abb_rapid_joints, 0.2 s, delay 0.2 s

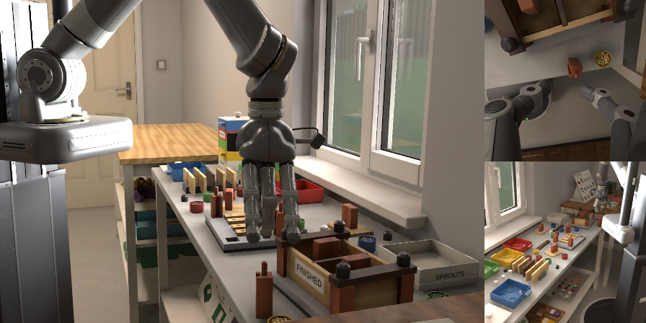R joints -19 40 -32 100 12 54 19, 621 -63 923, 1 -3 -100, 51 -86 3, 41, tips 0 -33 176, 30 122 159, 0 30 178, -30 124 157. Torso joints 778. Base. Camera 957 -800 1176, -45 87 -18, 89 46 0
MoveAbsJ [-18.9,40.2,-32.5,100.1,11.9,54.1,19.3], vmax, fine, tool0;
g_MoveTo 40.6;
Set_thumb [0.0,-33.4,175.7];
Set_index [30.3,122.1,159.3];
Set_middle [0.0,30.5,177.8];
Set_ring [-30.3,124.4,157.2];
Set_torso [778.1];
Set_base [0.0,0.0,0.0];

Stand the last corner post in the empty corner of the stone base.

MoveAbsJ [-15.6,44.5,-31.2,98.3,15.4,51.1,19.6], vmax, fine, tool0;
g_MoveTo 41.2;
Set_thumb [0.0,-32.9,175.7];
Set_index [30.3,125.1,156.4];
Set_middle [0.0,30.9,177.7];
Set_ring [-30.3,124.2,157.6];
